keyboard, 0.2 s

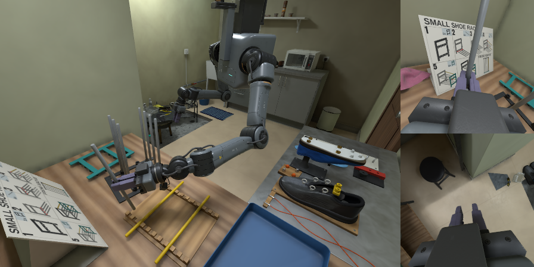R -159 599 1204, -28 96 -9, -51 -6 86, 24. L -257 454 428, -96 21 -20, -21 -4 98, 10. Base. Camera 644, 2 51 86, 100 -3 0

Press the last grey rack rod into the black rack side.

L> a4 r3 w20 k1 e7 j4 x10
